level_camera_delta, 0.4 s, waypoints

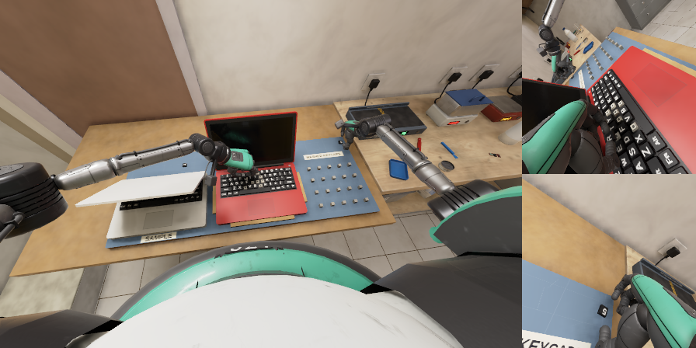R 358 588 537, 0 100 0, 11 0 99, 28, tips 16 17 107, 16 77 108, 6 43 74, -9 40 66, -21 39 59. L -62 568 349, -2 99 11, -99 -1 -13, 5, tips 18 -33 106, 19 -60 108, 7 -44 65, -10 -42 57, -22 -41 52. Base. Head -7 58. Camera 1465, 0 85 53, 100 0 0

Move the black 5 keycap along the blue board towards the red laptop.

R498500500500500499501t500500500i500500500m500500500r500500500l500500500 L499499499500500500495t501496498i501503498m500500500r501500501l501500500 B500500500 E500500
